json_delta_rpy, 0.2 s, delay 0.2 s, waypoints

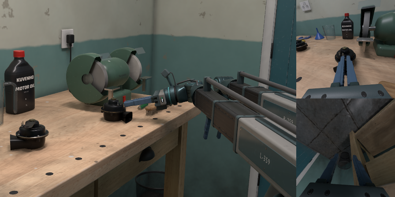R 486 -682 776, 20 -24 -95, 76 64 -1, 46. L 704 -358 943, 91 32 -25, 33 -94 2, 6. Camera 13 922 1289, 42 -88 -22, -90 -44 4

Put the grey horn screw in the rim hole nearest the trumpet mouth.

{"right": {"position": {"x": 0.3, "y": 0.5, "z": -3.3}}, "left": {"position": {"x": -0.1, "y": -0.6, "z": -3.0}, "rotation": {"roll": 0.1, "pitch": 0.6, "yaw": 0.0}, "grip": 0.06}}
